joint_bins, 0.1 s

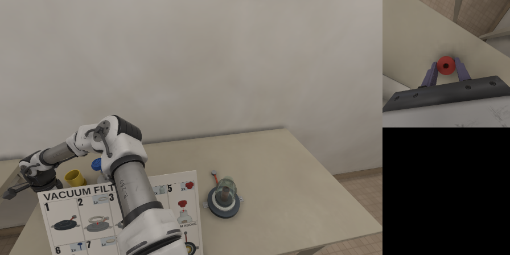R joints -14 101 -124 73 -52 55 -63, 646 461 22, -17 18 -97, 74 68 0, 40. Torso joints 663. Base. Camera 255 -14 667, 77 -13 -62, -17 -99 0

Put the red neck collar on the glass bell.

132 133 130 133 129 129 130 89 128 128 128 128
